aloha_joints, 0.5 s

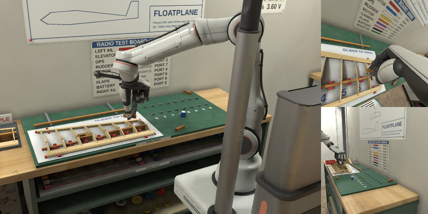R joints -43 0 117 -64 74 79, 491 224 100, 1 -2 -100, 81 -58 2, 6, tips 21 52 177, 34 79 178, 9 79 178, -14 59 84, -31 58 76. Torso joints 427. Camera -654 720 669, 80 -45 -40, -47 -88 4
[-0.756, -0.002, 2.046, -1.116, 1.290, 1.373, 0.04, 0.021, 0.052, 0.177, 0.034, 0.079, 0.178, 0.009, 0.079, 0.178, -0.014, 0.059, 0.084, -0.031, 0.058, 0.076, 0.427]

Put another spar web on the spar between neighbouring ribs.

[-0.814, -0.010, 2.055, -1.048, 1.060, 1.222, 0.00, 0.022, 0.059, 0.175, 0.033, 0.075, 0.177, 0.008, 0.075, 0.176, -0.015, 0.059, 0.084, -0.031, 0.058, 0.076, 0.427]
